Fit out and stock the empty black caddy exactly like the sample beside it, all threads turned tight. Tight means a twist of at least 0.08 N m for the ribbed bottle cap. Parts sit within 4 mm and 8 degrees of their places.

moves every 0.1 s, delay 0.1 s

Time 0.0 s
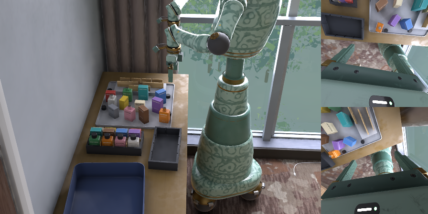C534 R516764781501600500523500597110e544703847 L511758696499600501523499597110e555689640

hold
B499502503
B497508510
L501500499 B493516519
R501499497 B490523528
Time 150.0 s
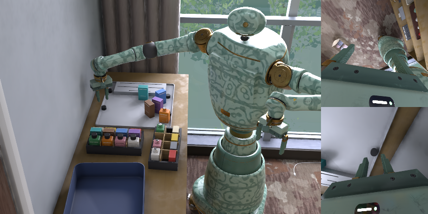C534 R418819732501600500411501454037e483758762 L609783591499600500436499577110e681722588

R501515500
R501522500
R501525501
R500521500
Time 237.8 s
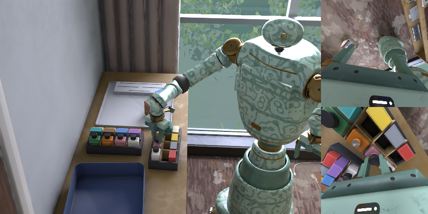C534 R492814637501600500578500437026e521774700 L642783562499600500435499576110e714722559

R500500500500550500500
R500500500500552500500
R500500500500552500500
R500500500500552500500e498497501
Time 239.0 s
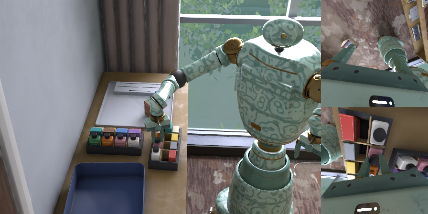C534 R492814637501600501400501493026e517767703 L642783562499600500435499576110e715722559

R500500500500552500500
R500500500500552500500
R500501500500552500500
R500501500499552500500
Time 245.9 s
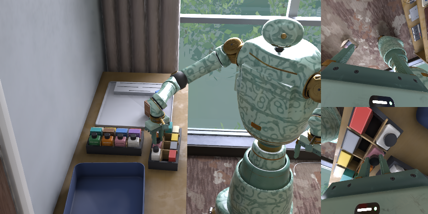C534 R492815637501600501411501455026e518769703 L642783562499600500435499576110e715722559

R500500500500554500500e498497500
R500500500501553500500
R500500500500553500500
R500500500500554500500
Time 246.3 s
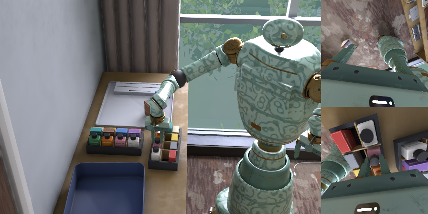C534 R492815637501600501406501534026e517767704 L642783562499600500435499576110e715722559

R500500500500554500500
R500500500500551500500
R500500501500542500500
R500500500500533500500
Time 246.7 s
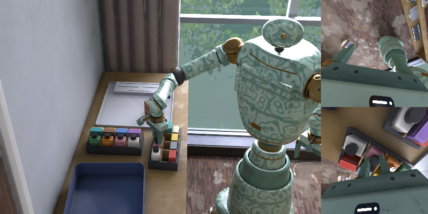C534 R492815637501600501454500589026e516764704 L642783562499600500435499576110e715722559

R500500500500528500500
R500500500500528500500e500500500
R500500500500528500500
R500500500500526500500
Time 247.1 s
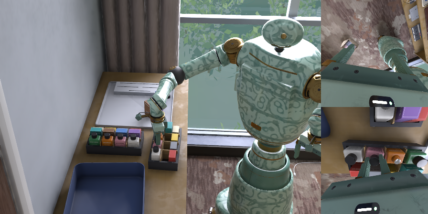C534 R492815637501600501495499600026e515764704 L642783562499600500435499576110e715722559

R500499500500520500500
R500499501500513500500
R500500500500494500500
hold
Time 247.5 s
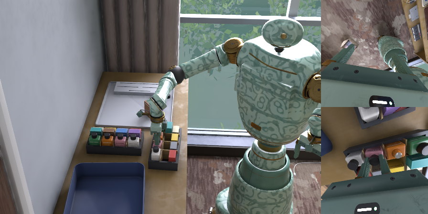C534 R492815637501600501513499599027e515763705 L642783562499600500435499576110e715722559

R501500500500496500500
hold
hold
R501500501500497500500
R502500502500494500500
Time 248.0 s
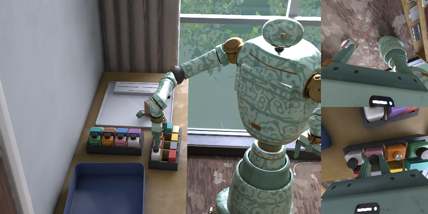C534 R492815637501600501504499600026e515763705 L642783562499600500435499576110e715722559

hold
hold
hold
R500500501500500500510
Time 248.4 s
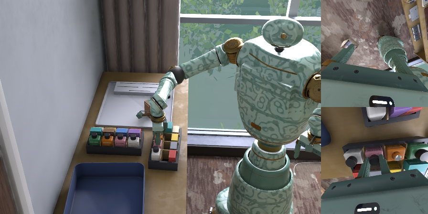C534 R493815637501600500500500600026e515763705 L642783562499600500435499576110e715722559

R500500501500500500508
hold
hold
R501494500
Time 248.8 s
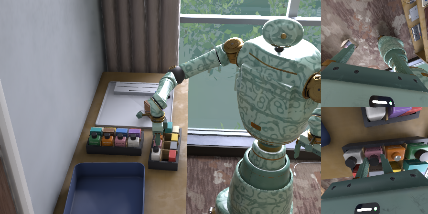C534 R493815637501600500500500600034e515763705 L642783562499600500435499576110e715722559

R501483500
R501476507
R502475518
R503482532500500500506
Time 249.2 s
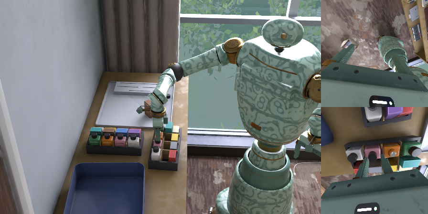C534 R493806641501600500500500600034e513759709 L642783562499600500435499576110e714722559

R505493545
R506500554501502499500
R506502555501503499500
R506502556500503499500
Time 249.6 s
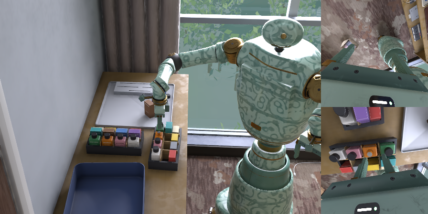C534 R495805659501600501501499600040e514756725 L642783562499600500435499576110e715722559

R507502556500502499500
R506501556500502500500
R506502556500503500500
R506502556501503499500
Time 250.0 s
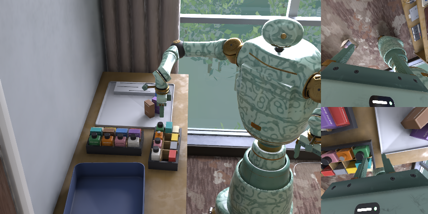C534 R499806686501600500506500600040e523747754 L642783562499600500435499576110e715722559

R506502556501503499500
R506501555500503500500
R507501554500502500500
R507501555500502499500
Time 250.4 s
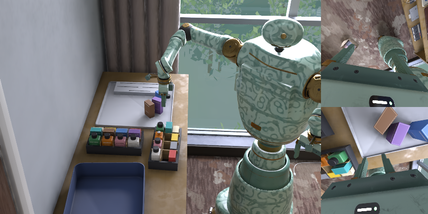C534 R502806707501600500510500600040e532734767 L642783562499600500435499576110e715722559

R506501555500503499500
R506502555501503500500
R506502554501503500500
R506501555500503500500
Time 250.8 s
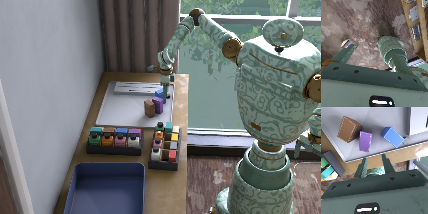C534 R505807734501600500515499599040e549713777 L642783562499600500435499576110e715722559

R506501555
R506506551e521492508
R505515544e513502507
R503522532e503508504
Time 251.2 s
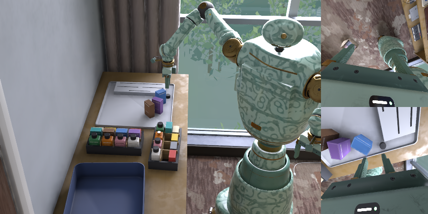C534 R508809754501600500516500599040e557709779 L642783562499600500435499576110e715722559

R502525516
R501519504
R500509501
hold
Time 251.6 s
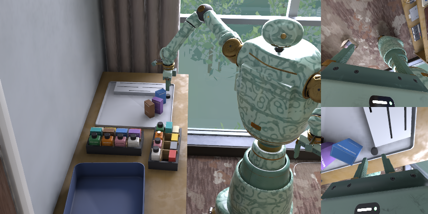C534 R508818761501600500516500599040e556712780 L642783562499600500435499576110e715722559

hold
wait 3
R500500499500501500500
hold
hold
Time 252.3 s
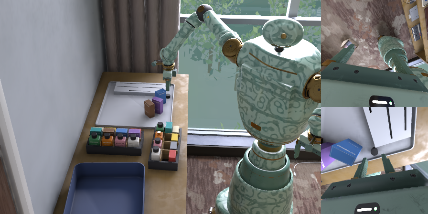C534 R508818761501600500517500599040e555713780 L642783562499600500435499576110e715722559

hold
R500509500
R499518501
R498525501
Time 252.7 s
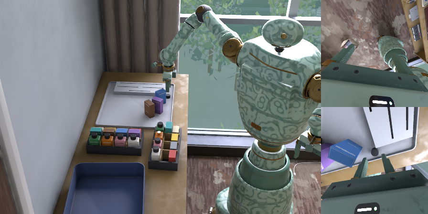C534 R508822761501600500517500599040e553715779 L642783562499600500435499576110e715722559

R499527500
R500523501
R500517501
R500510500
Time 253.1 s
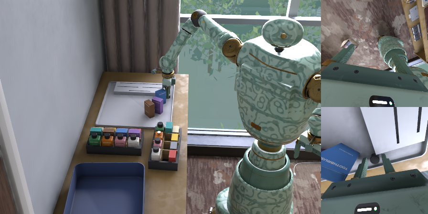C534 R508832761501600500517500599040e549719778 L642783562499600500435499576110e715722559

hold
hold
hold
R500499500500499500481
hold
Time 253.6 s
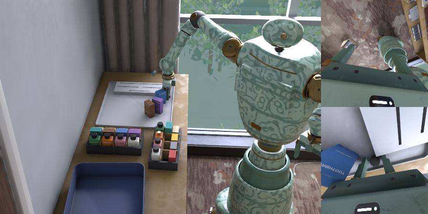C534 R508834761501600500517500599040e547721778 L642783562499600500435499576110e715722559

hold
hold
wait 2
R500494500
R500483500
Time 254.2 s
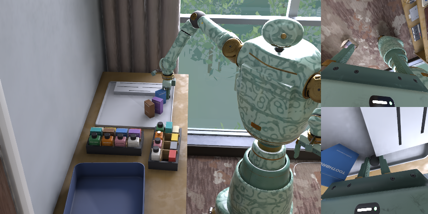C534 R508834761501600500516500599026e547721778 L642783562499600500435499576110e715722559

R501468501e518484507
R501455500
R500452494
R499456484
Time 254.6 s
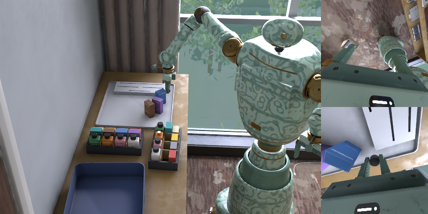C534 R508818761501600500516500599026e556711780 L642783562499600500435499576110e714722559

R497468471500498500500
R496485458500493500500
R495495454499487499500
R495499458499483499500e482516496
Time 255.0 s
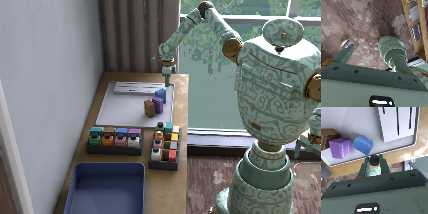C534 R506807746501600501508499600026e553710778 L642783562499600500435499576110e715722559

R496499463500482500500e483518496
R496498464500481501500
R497499464499481500500
R497499464499481500500
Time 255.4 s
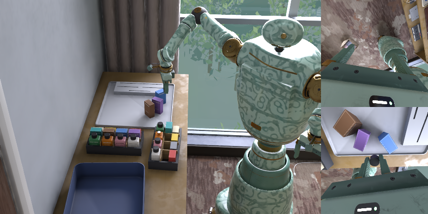C534 R504806730501600500480500598026e545718776 L642783562499600500435499576110e715722559

R496499465500481500500
R496499465500481500500
R496499464500481500500
R496498464500481501500
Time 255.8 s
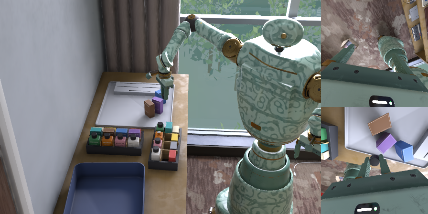C534 R502806716501600500456500590026e539725772 L642783562499600500435500576110e715722559

R497498464500481501500
R497499465500481500500
R497499465500481500500
R496499464500481500500
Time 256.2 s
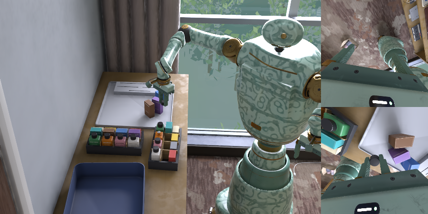C534 R500805698501600501429500570026e528740762 L642783562499600500435499576110e715722559

R496499464500481500500
R496498465500481500500
R497498465500481500500
R497499464499481500500
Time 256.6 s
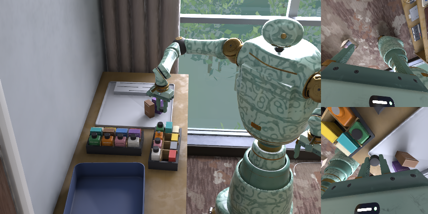C534 R498805685501600501413501550026e522749752 L642783562499600500435500576110e714722559

R497499464499481501500
R496499463500481501500
R496499460500484500500
R496500455500489500500
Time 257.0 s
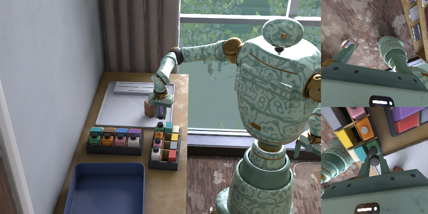C534 R496805669501600501403501523026e517756737 L642783562499600500435500576110e714722559

R496504461500494501500
R498512477
R499514490499500500500
R500508497499500500500
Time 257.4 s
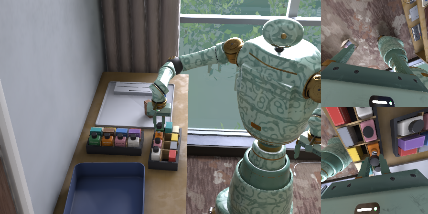C534 R494807653501600502401501511026e514760721 L642783562499600500435499576110e714722559

R500501500
hold
hold
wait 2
R500500501
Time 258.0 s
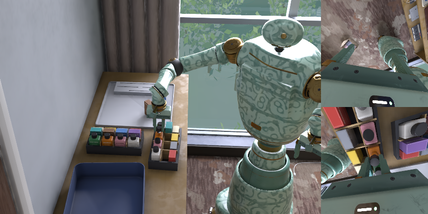C534 R494809652501600501401501511026e515761720 L642783562499600500435499576110e715722559

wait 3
R501502500
R501505500
R500506500
R500505500
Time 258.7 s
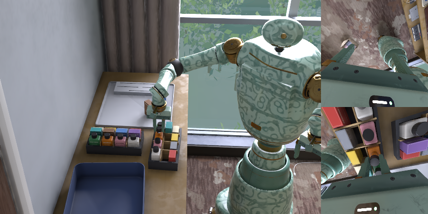C534 R494811652501600501401501511026e515762720 L642783562499600500435499576110e715722559

R500504500
R500504500
hold
hold
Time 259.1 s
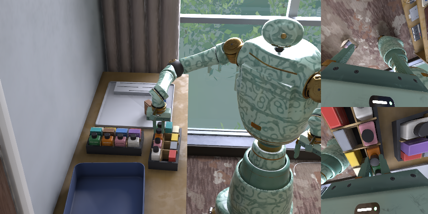C534 R494813652501600501401501511027e515763720 L642783562499600500435499576110e715722559

R501500500
hold
hold
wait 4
R500499500500520500500
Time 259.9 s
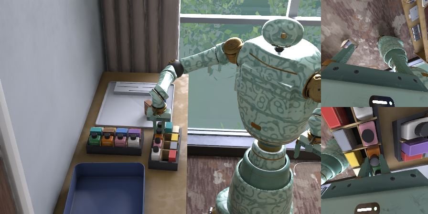C534 R494813652501600501401501511026e515763720 L642783562499600500435499576110e715722559

R500500500500541500500
R500499500500548500500
R501499500500548500500
R501499500500549500500
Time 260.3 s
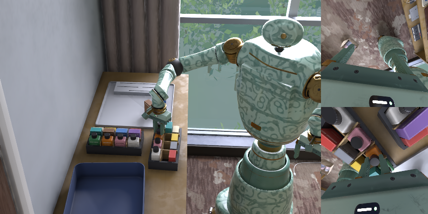C534 R494813652501600501429500570026e514760721 L642783562499600500435499576110e715722559

R501499500500550500500
R501499500499548500500
R500500500500548500500
R500499500500548500500
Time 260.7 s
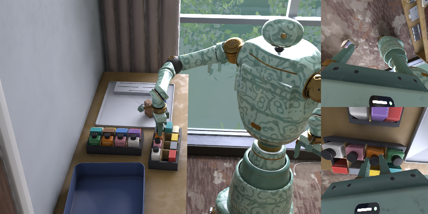C534 R494813652501600501496499600026e513757721 L642783562499600500435499576110e715722559

R500499500500549500500
R500499500500549501500
R501499500500545501511e499498500
R501499500499528500500
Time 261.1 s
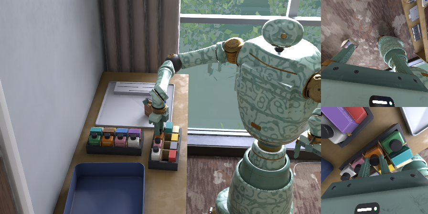C534 R494813652501600501563499577037e513755721 L642783562499600500435499576110e714722559

hold
hold
R500500500500496500500
R500500500500477500500
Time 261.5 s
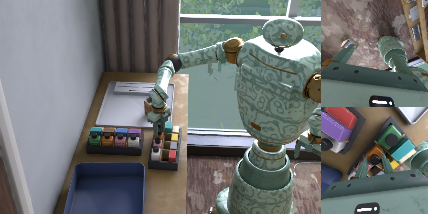C534 R495813652501600500569499572037e513755721 L642783562499600500435499576110e715722559

R500500500500457500500
R500499500500448500500
R500499501500446500500
R500500501500446500500
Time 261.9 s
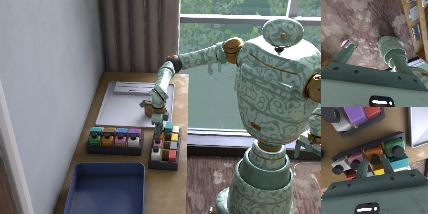C534 R494813652501600501502499600037e513757721 L642783562499600500435499576110e715722559

R501500501500446500500
R500500500500446500500
R500500500500445500500e503509498
R500500500500446500500
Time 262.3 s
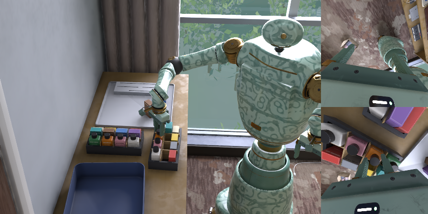C534 R494813652501600501428500570037e514760721 L642783562499600500435499576110e715722559

R501499500500446500500
R501499501500446500500
R500500500500446500500
R500500500500446500500e503509497
